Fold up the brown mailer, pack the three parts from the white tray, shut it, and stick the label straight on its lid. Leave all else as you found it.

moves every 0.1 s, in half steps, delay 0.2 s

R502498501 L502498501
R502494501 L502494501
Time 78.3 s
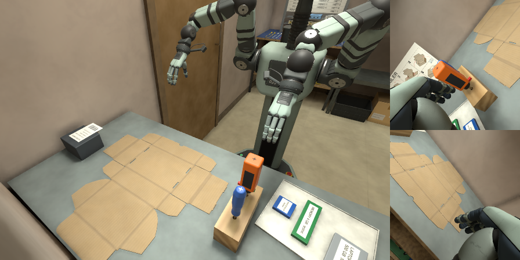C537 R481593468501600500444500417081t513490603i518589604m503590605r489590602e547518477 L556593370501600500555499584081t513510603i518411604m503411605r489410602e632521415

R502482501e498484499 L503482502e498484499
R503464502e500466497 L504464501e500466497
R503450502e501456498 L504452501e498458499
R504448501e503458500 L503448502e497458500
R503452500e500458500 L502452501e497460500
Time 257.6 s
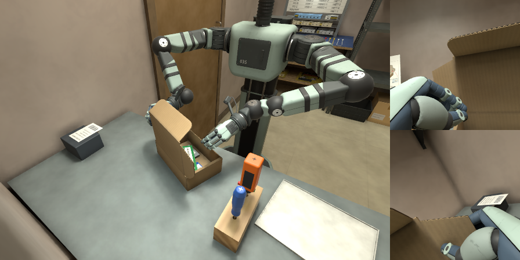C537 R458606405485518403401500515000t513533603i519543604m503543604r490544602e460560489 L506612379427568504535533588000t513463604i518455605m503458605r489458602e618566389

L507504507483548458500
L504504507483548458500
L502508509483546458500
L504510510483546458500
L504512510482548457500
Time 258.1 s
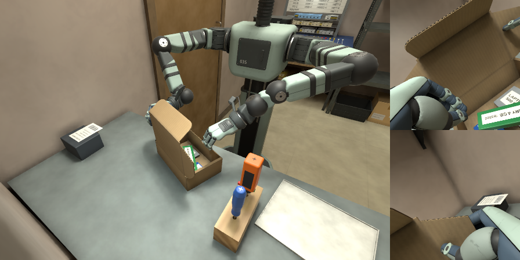C537 R458606405485518403401500515000t513533603i519543604m503543604r490544602e460560489 L509614380465592516580521556000t513463604i518455605m503458605r489458602e614552389

L502514511483548458500
L501524513483548461500e417480525
L502534514485544462500e418496526
L502544511490528474500e437510520
L500554508495512488500
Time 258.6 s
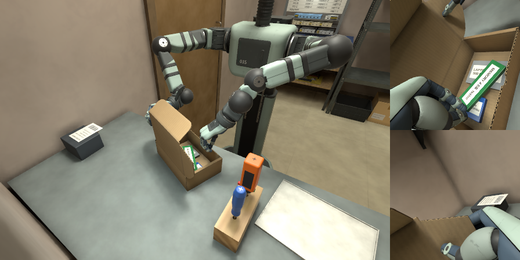C537 R458606405485518403401500515000t513533603i519543604m503543604r490544602e460560489 L511619382508599507599491514000t513463604i518455605m503458605r489458602e595542393

L498558507
L498552504
L500532503
hold
hold
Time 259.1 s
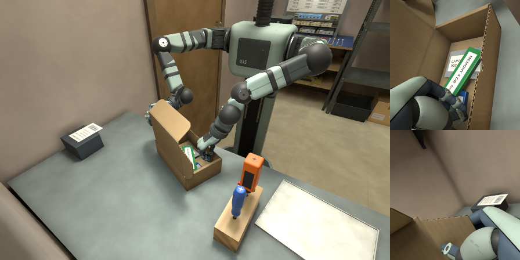C537 R458606405485518403401500515000t513533603i519543604m503543604r490544602e460560488 L511634384521598500598479501000t513463604i518455605m503458605r489458602e585548396

hold
R500500500500496500500 L508498506
R494500500500492500500e484524539 L514498512
R487500501500488500500e479526551 L509498519500494500500
R484500501500484500500e479522557 L502498526500486500500
R482500501500484500500e484514550 L494498532500480500500
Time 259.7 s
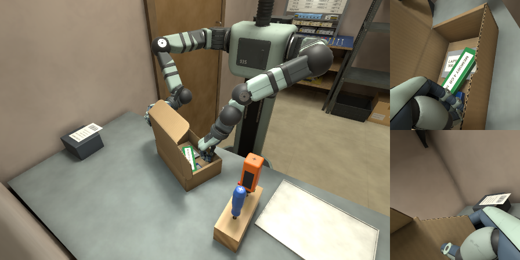C537 R457606404487518402401500513000t513532603i519543604m503543604r490543602e459562492 L511635384521598500598479501000t512462604i518454605m503458605r489458602e586548395

R482500498500484500500e490508542 L493500536500478500500
R482500498500482500500e490500534 L490500539500478500500
R482500495500480500500 L491500538500476500500
R482500495500480500500 L488498538500476500500
R483500494501480499500 L487498536500478500500
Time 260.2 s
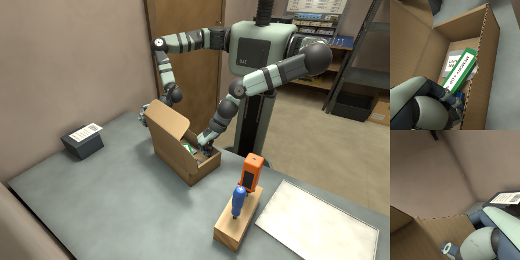C537 R453606403504517402400499496000t514532603i519543604m504543604r490542602e455565505 L510635393521598504596479518000t512462604i518454605m503458605r489458602e585548396

R487500495501484499500 L492500529500482500500
R492498497500488500500 L496500522500488500500
R496498498i498491496r500498499 L499500511500494500500
hold
R503498500500500500500 L503498500
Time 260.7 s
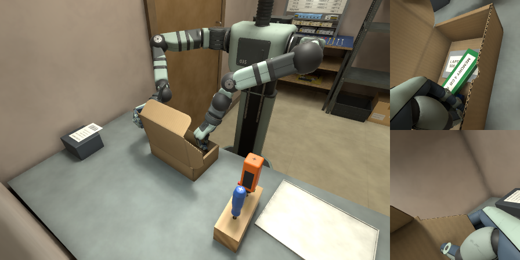C537 R449606401521517404402500479000t514532603i519543604m504542604r490542602e454563509 L507635402520598507591479536000t512462604i518454605m503458605r489458602e580548399

hold
R501500501
Rt501516494i500493497m500496498 L503496500m500501500
Rt500505498i500498499m500499499r500499500 L499486496t500505501i500496500m500493501r500493501
Rt500499500i500501500m500501500r500501500 L496470490t500520502i500486501m500482502r499481502
L499452487501496504500t501525502i501477501m499474502r499473500e513482496
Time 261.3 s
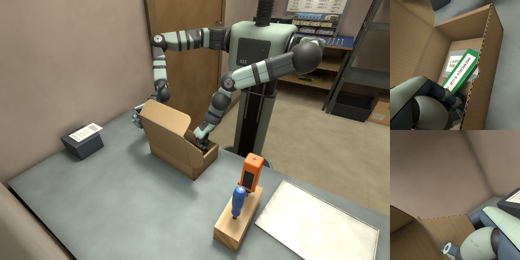C537 R448606401522517404402500478000t514532603i517544604m503542604r490542602e454562509 L507634402520598507591479536000t512462604i518454605m503458605r489458602e580547399

Ri500501500m500501500r500501500 L506440486502490509500t500526500i500482500m500477499r501480499e529480490
Rt500500499i500501500m500501500r500502500 L515448478506476519500t500520498i500486499
Rt499499499i500503500m500503500r500504500 L520462471511464533500t500510498r501494499
Rt499494500i500509500m500509501r500509500 L523474468515458540500t500503499
Rt498489501i500515500m500511501r500512500 L523484468515458540500m500499500
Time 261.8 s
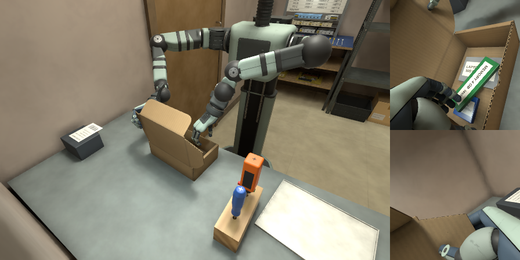C537 R448607402522518404402500478003t514529604i517545604m503544604r490543602e454563510 L507623398512599511588485544047t513491605i518432606m503430606r489431603e586543397

Rt498484501i500519500m500512501r500515501 L518486470514460539500
Rt499485500m500513500r500510501 L518486470512460540500
Rt500489500i500510500m500513500r500513500 L520486471512462540500
Rt501491500i501508500m500514500r500513500 L520486471512462540500
Rt500495501i501505501 L520486471512460540500
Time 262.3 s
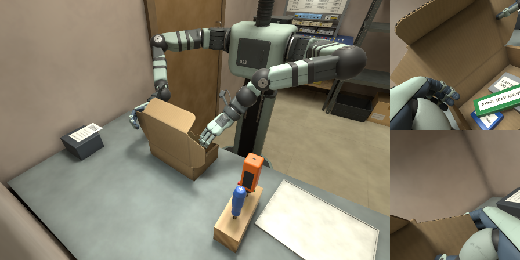C537 R448607401521518404402500478035t512514604i517565605m503559605r490560602e454563509 L510618390469593520566506575054t513494604i518428606m503428605r490427602e607550389

R503498506t500498500 L520488471512458540500e544546495
R502496509 L518488473512460540500e540548499
R502498511 L518486475514464542500
R502498511 L518488475514468542500
R501496513 L520488474512470543500
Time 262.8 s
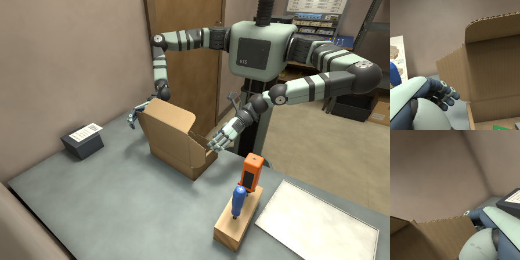C537 R448606402521518404402500478054t512506604i518572605m503572605r490573602e453562510 L513614382434575512533515593054t513494604i518428606m503428605r490427602e621560388

R499496511 L517484468514468545500
R501496513 L516482464514466545500
R499496517 L508480455511468544500
R496496522 L498480450508478541500
R495496527500498500500 L482484454504506531500
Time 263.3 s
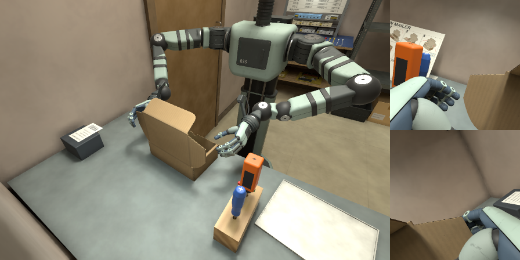C537 R448606405521518404402500478053t512506604i518572605m503573605r490573602e453562513 L517609372408539492494506600054t513494604i518428606m503428605r490427602e626570390

R494496529 L472494461499534517500e503504500
R493496531 L469500472498544507500e499498499
R494496529500498500500 L471504483500540500500
R495496518 L482502492501524499500
R498498507
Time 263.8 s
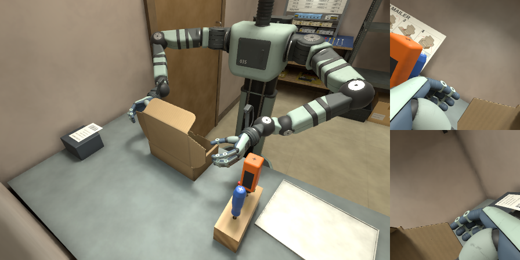C537 R446605412522518404403500478053t512506604i518572605m503573605r490573602e453561520 L511606361402517504504501600054t513494604i518428606m503428605r490427602e623574390

hold
hold
hold
L501498501
L499498501
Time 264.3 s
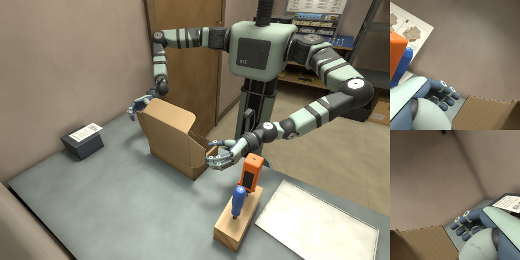C537 R446605414523518404403500477053t512506604i518572605m503573605r490573602e453561522 L509607360403518515515500599054t513494604i518428606m503428605r490427602e622573390

R500500500
hold
R501498501 L501498501
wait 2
R503500489500506500500t500505500i500497500m500497500r500497500 L490500504t500496500i499503500m500504500r500503500
R505502476500510500500t500506500i500495500m500495500r500495500 L477502505t500494500i499504500m500505500r500505500
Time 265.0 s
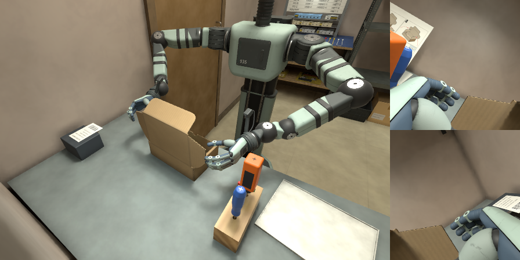C537 R445605414523518404403500477053t512506604i518572605m503573605r490573602e453561522 L509606360403518515515500599054t513494604i518428606m503428605r490427602e622573390

R506504471500512500500t500506500 L473504503i500504500m500505500r500505500
R503504473499512501500t500505500i500495500m500495500r500495500 L476504503t500495500i500504500m500505500r500505500
R505500485t500504500i500495500m500495500r500495500 L487500504t500496500i500505500m500505500r500505500
R503498497500502500500t500504500i500495500m500495500r500495500 Lt500496500i500505500m500505500r500505500
Rt500504500i500495500m500496500r500495500 L503496503t500496500i500505500m500505500r500505500
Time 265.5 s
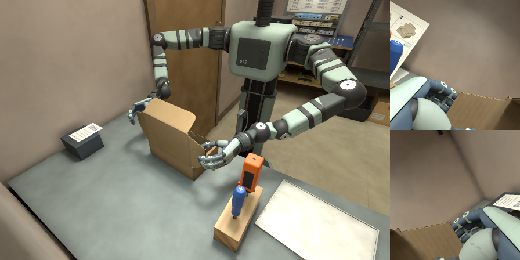C537 R446606408515517403401500485042t513513604i518567605m503567605r490568602e453562514 L503607361403518515515500599043t513488604i518432606m503433605r490433602e617574390

Ri500494500m500496500r500495500 Lt500496500i500506500m500505500r500505500
Rt500503500i500494500m500496500r500495500 Lt500496500i500506500m500505500r500505500
Rt500503500i500494500m500496500r500494500 Lt500496500i500506500m500505500r500505500
R503498500t500504500i500494500m500496500r500494500 Lt500496500i500506500m500505500r500505500
Rt500504500i500494500m500496500r500494500 Lt500496500i500506500m500505500r500505500
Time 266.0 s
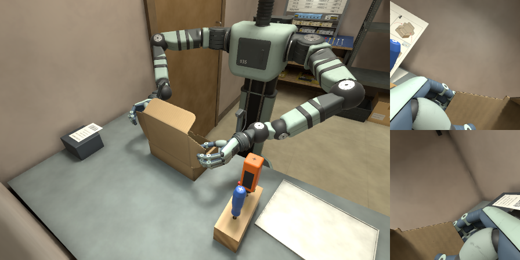C537 R446606407514517403401500486029t513518604i518559606m503560605r490560602e453562514 L502607361403518515515500599029t513482604i517441606m503441605r490441602e616574390

Rt500504500i500494500m500496500r500494500 Lt500496500i500506500m500505500r500505500
Rt500504500i500494499m500496500r500494500 Lt500496500i500506500m500505500r500505500
Rt500504500i500494499m500496500r500494500 Lt500496500i500506500m500506500r500505500
Rt500504500i500495500m500496500r500494500 Lt500496500i500507500m500506500r500505500
Rt500504500i500496500m500496500r500494500 Lt499495500i500507500m500506500r500505500
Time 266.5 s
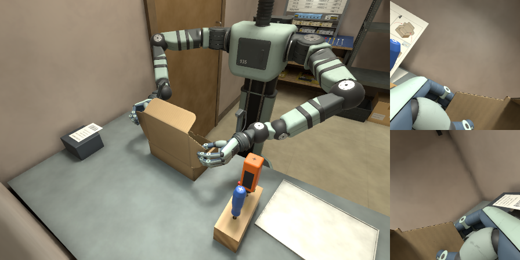C537 R446606407514517403401500486018t513522604i518550606m503555605r490551603e453562514 L502607361403518515515500599017t513477604i517449606m503448605r490447602e616574390

R504498502500502500500t500505500i500496500m500496500 Lt499495500i500501499m500506500r500505500
R510498499500506500500t499500500i499500500m500496500r500498499 L504498504499498501500t500498500i500501499m500502500r500506500
R517498495500510500500m500496500 L505500506499492501500t501490496i499508497m500502498r500508500
R524498491500512500500t500499500m500496501 L512500513500478500500t502480492i499512495m501503497
R532498487500514500500m500495500 L519498521500464500500t503473488i499514493m501505496
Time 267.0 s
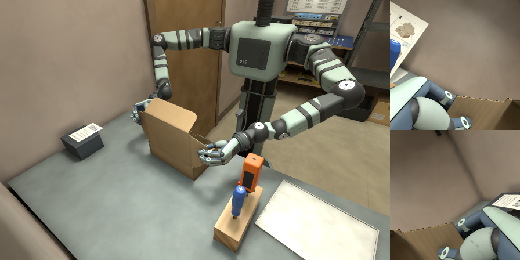C537 R446606407512517402401500488008t513526605i518545606m503548605r489544603e453563513 L503607361403517514514500599004t512473605i518456606m503457606r490456603e616574390

R533498486500516500500t501506499i500497499m500500499 L521496526500452500500i499510495r501505497
R533498483499514501500t502516495i500491497m500498498r500498499 L516496532499448501500m500504499r501506497
R532498482499514501500t503524491i499486494m500497497r501497499 L504498537500446503500i498511495m500505498r502507496
R529498482500514500500t503522490i499487494m500495497r501495498 L494500538501446501500
R532498482500516500500t503519492i500486493m501493497r501494497 L481500536503454500500
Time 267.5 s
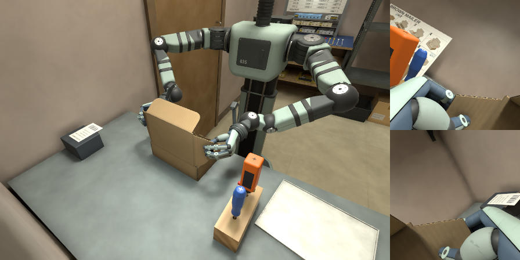C537 R453606404500517402400500500002t512529604i517544605m503544604r489544602e455564503 L507607365403518481481501598000t513470604i521460605m504459603r489459603e612577390

R535498482500516500500t503517493i502485493r501493497 L475502531501468501500t503478491i498513494m500506497
R528498486500510500500m501492496 L482500519500482500500
R519498491 L492500510500494500500t502477490i499514493r501504498
hold
hold
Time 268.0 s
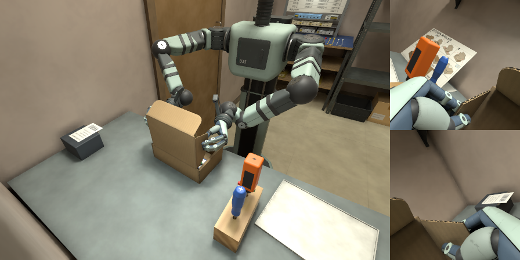C537 R458606401486518403401500514000t513533603i516544605m504544604r490543602e459565491 L505607370417518448447501585000t514469604i517458605m503458604r490460602e584572397

hold
R510498493497502500500 L497502511
R512500489497504500500 L498504513500502503500
R510500488500504500500 L498504515500500503500t501478490i498514494m502507496
R512502489500504500500 L496504517
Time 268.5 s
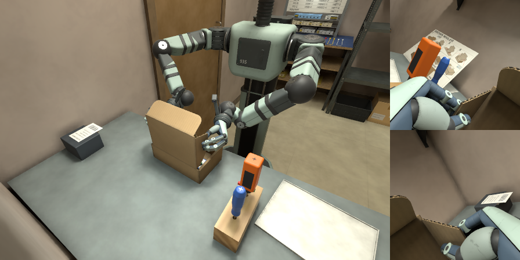C537 R458606400485518403401500515000t513533603i516543605m504543604r490542601e460564489 L505607370417518447446501584000t514469604i518458605m503459604r490460602e583572397

R516504496497502500500 L500508521500502503500e491494502
R521506505496498501500 L504512526498504504500e488488505
R525510510494496500500 L504514529498504504500e483488508
R524508511494498500500 L504514526498504504500m498509495
R518506505 L502510520
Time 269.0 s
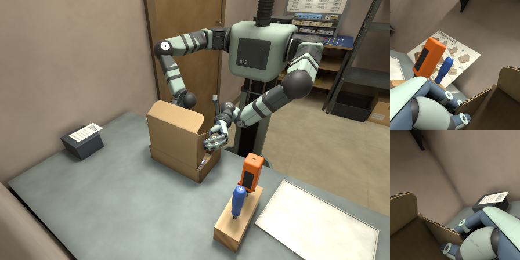C537 R459607400480515403402500520000t513532604i516543605m504543604r490542601e463563483 L506608373418515445444500583000t514469604i520458605m506457605r490459603e579568398

hold
R510502496500496500500t501519491r500497498
hold
Lm501510494r501507496
R513502496 L495506510
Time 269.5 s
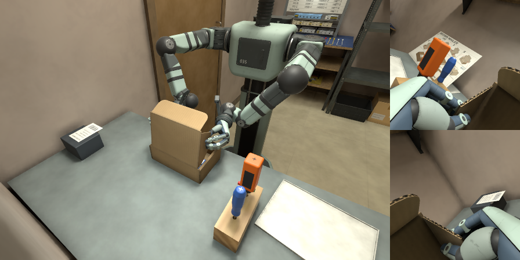C537 R461608402479513403402500521000t513532604i516543605m504544604r490542602e467559477 L508610376418512444444500583000t514469604i520458606m503457605r489459603e576565400

R520510504499496499500 L499514517500508503500
R524516511497494500500 L504522526498510504500
R526520514496494501500t501518492i500487494 L506528527498508504500
R528522513494494500500e539488459 L506530527498508504500
R526524511494496500500e533498468 L504530526498506504500e488510511
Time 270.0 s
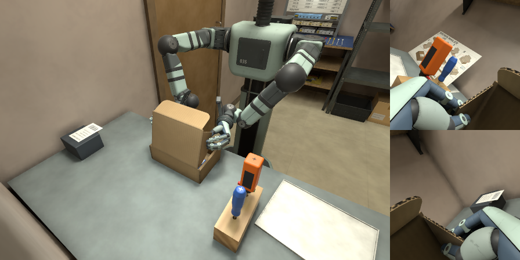C537 R462609404480511403402500520000t513533603i516543605m504544604r490543601e470556473 L509611377417510445445501583000t514469604i520458606m504457605r488459603e574564401

R525524510494496500500i496489495m500492495 L503532524500506503500e491516508
R525524507494496500500 L502534523501506504500
R522522504497496500500 L499532520501506504500t501479491i496515493m500512493r503509496
R517516498 L498522515
R513508494501494499500t500516493i495486494m500490495
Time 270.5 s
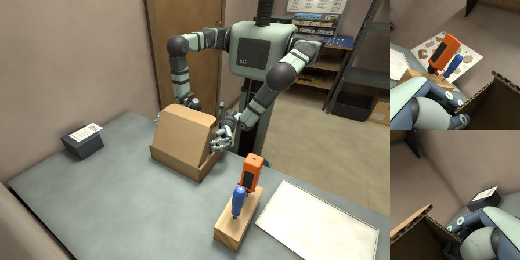C537 R465615410480504402402499520000t513533603i521544605m504545605r489544602e481555463 L512618382416503445445501584000t513469604i520458606m504457605r488458603e568566406

hold
R510502491501496499500t501516493i495484492
hold
Ri496485493m501489494
Rt501512495i497489495m501492495r501496498 Lt503482492i497515493m500511493r501509495
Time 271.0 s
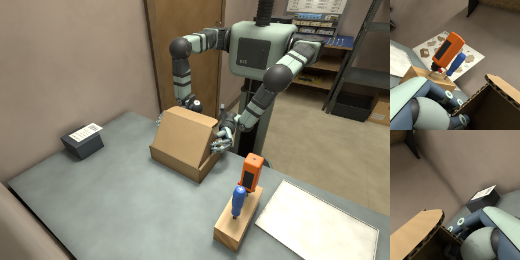C537 R466617411480503402402499520000t513533603i520545606m503546605r489544602e483556461 L512620383417502445445501583000t512469603i519457606m504456605r490457604e567567407

Rt500504499i498496499m501497499r500499499 Lt503484494i497513494
Rt499500500i499500500m500501500r500501500 Lt502486495i498512495m501510494
Rt499499500i500501500 Lt502487496r502508496
Rm500501500r500501500 Lt500488496r502507496
Rt500498500i499498499 L493500507m497508496
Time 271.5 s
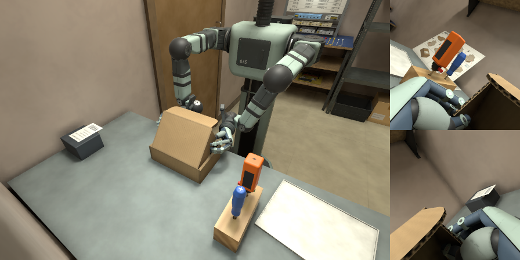C537 R467617410480503402402499520003t513532603i521548606m503547605r489546602e483556461 L513620383417503445445501583000t514470604i523458606m505457604r489459603e567567407

Rt500497500i499499498m500501499r500503500 Lr501506497
Rt500492500i500506499m500506499r500510500 Lt500488497i494510496r501505497
Rt500488501i498509498m500509499r500513500
Rt500487501i498512498m501511499r501509500 Lt501488497
Rt500487501i496514498m501514499r500511500 Li496508497r500504498
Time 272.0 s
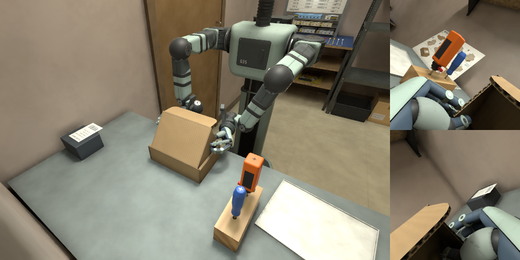C537 R467617410481504402402500519011t513528603i521553606m503551605r489550602e483556461 L512620383416503445445501584001t514471604i522459605m502457604r490459602e567567407

Rt500488500i497513499m501517498r500510500 Lr500503498
Rt500488500i499509501m500514500r500510500 Li498507497
Rt500488500i500508501m500509501r500513500 Li500505498r501503498
Rt500488500i501508501m500506501r500513500
Rt500488500i500509501m500507501r500512500
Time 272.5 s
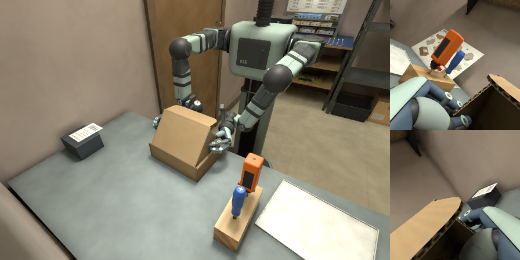C537 R467617409482504402402500518053t512508604i517573604m504575604r489569602e483556461 L512620383416503446446501584000t514472604i517460605m502458604r490459601e567567407

Rt500489499i500510500m500509500r500511500 Lt500488496i499505498r500501499
Rt500491499m500510501r500510500
Ri500506499m500507500
hold
hold
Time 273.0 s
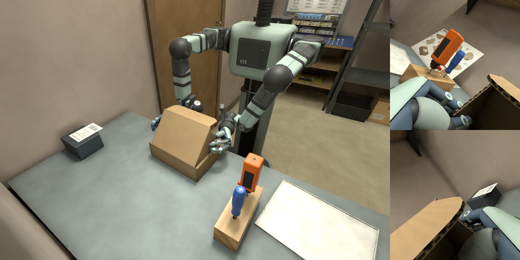C537 R467617409482504402402500518081t512490604i518586605m504587605r489588603e483556461 L512620383416503447447500584000t514472604i518460605m502459604r490459601e567567407

hold
hold
Lt499488496i499504498r500501500
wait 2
R503500506
R505502517
R507504529
R508506536
R508508539 Lt498488497
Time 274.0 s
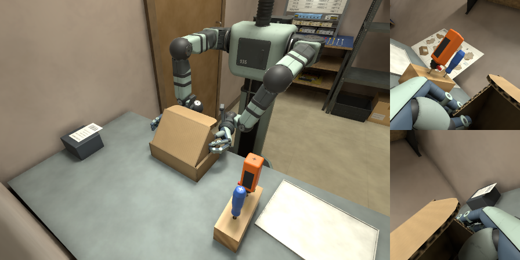C537 R468618411482504402402500518081t512489603i518589604m504590605r489590603e484556460 L512620383416504447447500585000t514472604i517460605m502459604r490459601e567567407

R508506539
R504504540506496500500
R485490543524488503500
R467474541542478508500
R462460532552472507500
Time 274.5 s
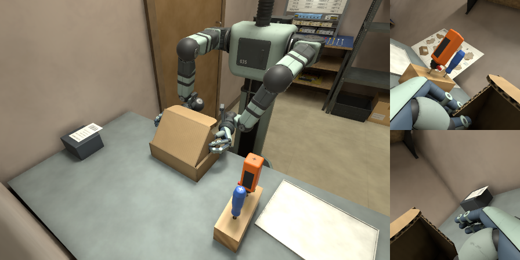C537 R469619421483505402401499517081t512489603i518589604m504590605r489590603e492555456 L512620383416504447447500585000t513472605i517460605m502459604r490459601e567567407

R464452522554470505500
R477448507554460502500e456356594
R493448493555452498500
R509448481555446495500
R520448466557444494500
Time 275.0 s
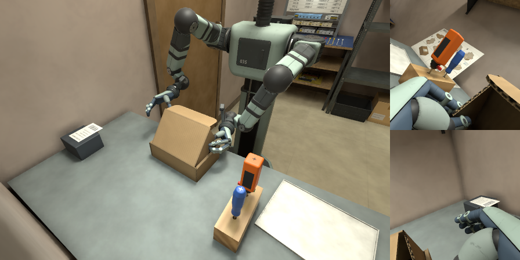C537 R461610427508548413401493487081t512489603i518589604m504590605r489590603e489527466 L512620383416504447447500585000t513472605i517460605m502459604r490459601e567567407

R533450451558444496500
R544456441558442498500 Lt499487496i500503499r500500501
R557474429557444503500e540500482
R570488417552446507500e521514478
R583502410548448511500e510530466 Lm502505497r500502499
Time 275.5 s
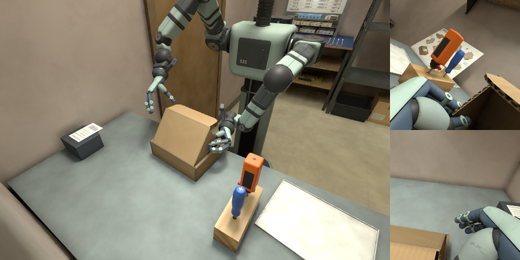C537 R467599418544581462421516441081t512489603i518589604m504590605r489590603e506507473 L511620384415503447447500585000t512472605i517460605m502459604r490459602e567567407

R587510415543452512500e509546454
R558506447527472508500
R522502485
R503500503500498500500
hold
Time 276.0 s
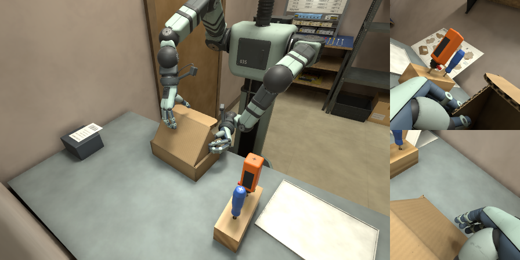C537 R486599399542589517448539424081t512489603i518589604m504590605r489590603e510514465 L511621383415504447447500585000t513471605i518459605m503459603r489459602e567567407

hold
R501498501
hold
hold
hold
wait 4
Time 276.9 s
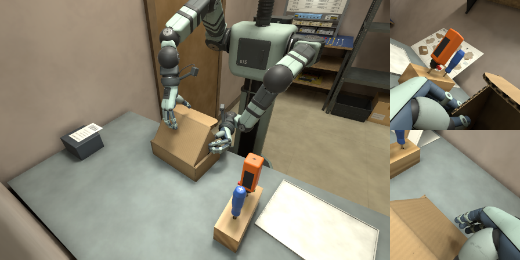C537 R486599399542589517449539423081t512489603i518589604m504590605r489590603e510514465 L511621383415504447447500585000t512471605i518459605m503459603r489459602e567567407

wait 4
R505514520499510499500t500508501i500495501m500496500r500497500
R511526536497518500500t500511501i500491501m500493500r500494500e511482512
R511524530493514507500t500513501i500489501m500490500r500491499e508480515
R506520516487506512500t500512500i500490500m500490500r500490499e505486512
R505516506482502513500t500506500i500490500m500489500r500490500e504492507
R503512503481500515500t500503500i500496500m500495500r500495500e503492506
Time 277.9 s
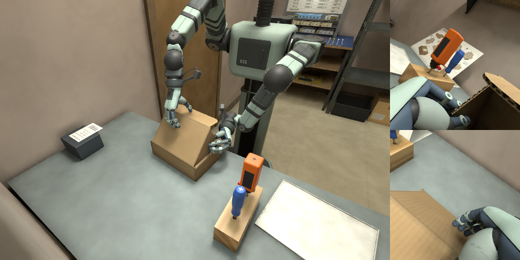C537 R488604404541591510441535427066t513501604i518579605m504581605r489582602e513511467 L511621383415503447447500585000t512471605i518459605m503459603r489459602e567567407

R501510501481500515500t500501500i500496500m500495500r500494500e498494507
R500508500482500513500t500507500i500499500m499500500r500494500e493496507 Lt500487495
R500508500484500512500t500511500i500497500m500499500e488498505
R501508499485500513500r500497500e486500502
R500510497487500512500i500498500r500498500e489504499
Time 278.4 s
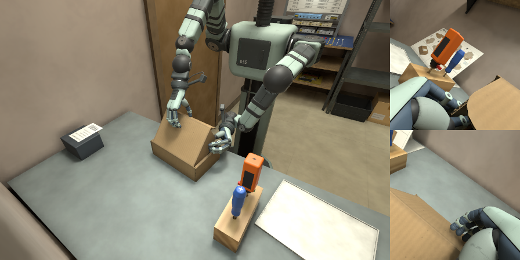C537 R488607404530595496438516423056t513504604i518571605m504573605r489572602e513507470 L511621383415504447447500585000t512471605i518459605m503459603r489459602e567567407

R497508497485500511500t500501500i500501500m500497500r500502500e490506498
R497508497485502511500i500501500r500502500e490508495
R499508499487502509500m500498500e492508494
R499506499491500508500e496508493
R499506499493500507500
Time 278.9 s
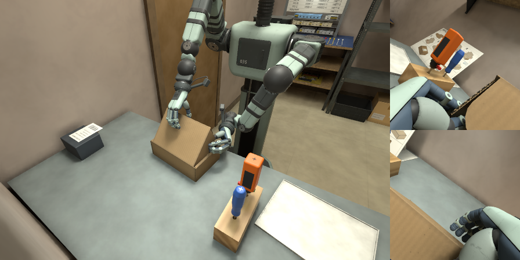C537 R487608403520597483437499422051t513506604i518570605m504571605r489570602e511507471 L511621383415504447447500585000t512471604i518459605m503459603r489459602e567567407

Rt499504501
Rt499505501
Rt498506501
Rt498507500
Rt498507500
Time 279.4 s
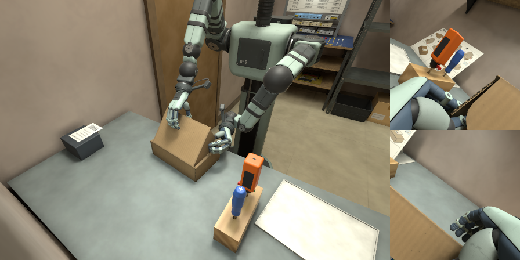C537 R487609403515596478438492422053t513505605i518570605m504570605r489571602e511508471 L511621383415503447447500585000t512471604i518459605m503459603r489459602e567567407

Rt499507500
Rt499507500
R500500497500498500500t499507500 L504498502500498500500
R498500483500488500500 L507498496500490500500t501487495
R497498473499482501500t499507499 L512498492500484500500
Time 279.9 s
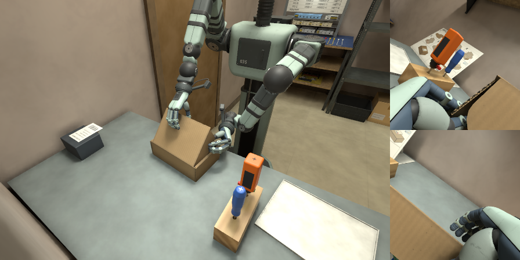C537 R487609403515596478438492422050t513507605i518570605m504570605r489571602e511508471 L511621383415503447447500585000t512471604i518459605m503459603r489459602e567567407

R498500480 L509498495500488500500
R499500493500496500500 L506498500
hold
Rt500503500
hold
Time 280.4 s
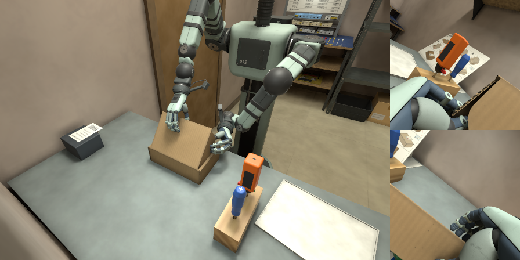C537 R486609399517596480445492417047t512510604i518570605m504570605r489571602e508509470 L513620382420504440440501580000t512471604i518459605m503459603r489459602e568569406

Rt499502500 Lt501491497i500502499m501503498r500501500
Rt499502500 Lt500498500i500501500m500501500r500501500
Lt500501500i500499500m500499500r500499500
Rt499502500
Lt500500499i500498501m500498500r500498500
Rt499502500 Lt500500499r500498500
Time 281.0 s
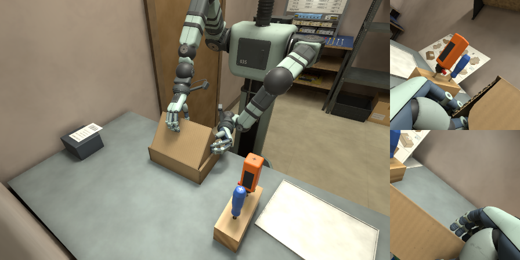C537 R486609399517596480445492417048t512510604i518570605m504570605r489571602e508509470 L513620382420504440440501580002t512473605i518459605m503459604r489459602e568569407

Lt500503500i500492502m500496500r500496500
Rt500501501 Lt500507500i500488500m500490501r500491500
Lt500510500i500483499m500489501r500489500
Lt500507501i500487499m500488502r500487500
Rt499500500 Lt500503500i500492499r500492500
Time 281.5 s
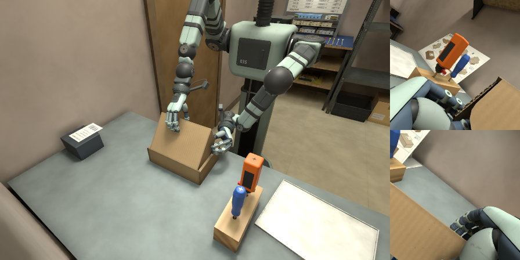C537 R486609399517596480445492417049t512508605i518570605m504570605r489571602e508509470 L513620382420504440440500580014t512478604i517452606m503451604r489452602e568569407

Rt500504500i500498500m500499500r500496500 Lt500499500i500498500r500495500
Rt500507499i500496500m500498500r500494500 Lt500498500
Rr500499500 L503500503500502500500t500497500
Ri500497500m500498500r500499500 L507500507501504499500
Rt500507500m500497500 L513500515504506496500
